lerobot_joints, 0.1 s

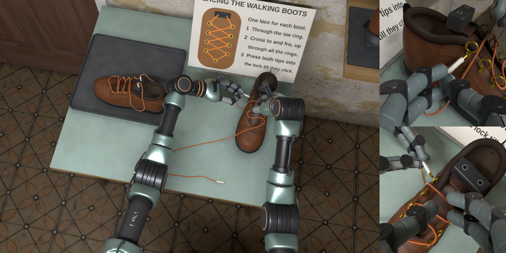R joints 76 -18 44 5 -91 57, 752 6 920, 41 29 -86, 74 -66 14, 8, tips 0 -13 145, 12 12 147, -12 12 147. L joints 66 4 34 62 -76 27, 783 92 863, 38 -82 -43, -87 -47 13, 0, tips 0 5 146, 12 -3 148, -12 -1 146. Torso joints 491. Base. Camera 131 58 2144, 34 11 -93, 34 -94 1
{"right_j1.pos": 75.6, "right_j2.pos": -18.1, "right_j3.pos": 43.8, "right_j4.pos": 4.6, "right_j5.pos": -91.0, "right_j6.pos": 57.2, "right_grip.pos": 6, "right_thumb_x.pos": 0.0, "right_thumb_y.pos": -13.1, "right_thumb_z.pos": 145.4, "right_index_x.pos": 11.5, "right_index_y.pos": 12.4, "right_index_z.pos": 146.7, "right_middle_x.pos": -11.5, "right_middle_y.pos": 11.8, "right_middle_z.pos": 146.6, "left_j1.pos": 66.2, "left_j2.pos": 4.4, "left_j3.pos": 34.2, "left_j4.pos": 62.3, "left_j5.pos": -75.6, "left_j6.pos": 27.3, "left_grip.pos": 0, "left_thumb_x.pos": 0.0, "left_thumb_y.pos": 5.4, "left_thumb_z.pos": 146.1, "left_index_x.pos": 11.5, "left_index_y.pos": -2.9, "left_index_z.pos": 147.8, "left_middle_x.pos": -11.5, "left_middle_y.pos": -1.0, "left_middle_z.pos": 145.9, "t1.pos": 490.7, "forward.pos": 0.0, "left.pos": 0.0, "turn_left.pos": 0.0}

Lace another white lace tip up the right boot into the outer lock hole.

{"right_j1.pos": 74.9, "right_j2.pos": -19.1, "right_j3.pos": 44.7, "right_j4.pos": 1.9, "right_j5.pos": -90.3, "right_j6.pos": 57.4, "right_grip.pos": 6, "right_thumb_x.pos": 0.0, "right_thumb_y.pos": -13.2, "right_thumb_z.pos": 145.3, "right_index_x.pos": 11.5, "right_index_y.pos": 12.1, "right_index_z.pos": 146.8, "right_middle_x.pos": -11.5, "right_middle_y.pos": 12.2, "right_middle_z.pos": 146.7, "left_j1.pos": 64.5, "left_j2.pos": 4.6, "left_j3.pos": 36.2, "left_j4.pos": 64.0, "left_j5.pos": -74.8, "left_j6.pos": 27.7, "left_grip.pos": 0, "left_thumb_x.pos": 0.0, "left_thumb_y.pos": -1.5, "left_thumb_z.pos": 143.2, "left_index_x.pos": 11.5, "left_index_y.pos": 3.4, "left_index_z.pos": 144.8, "left_middle_x.pos": -11.5, "left_middle_y.pos": 1.5, "left_middle_z.pos": 145.1, "t1.pos": 490.6, "forward.pos": 0.0, "left.pos": -0.2, "turn_left.pos": 0.0}
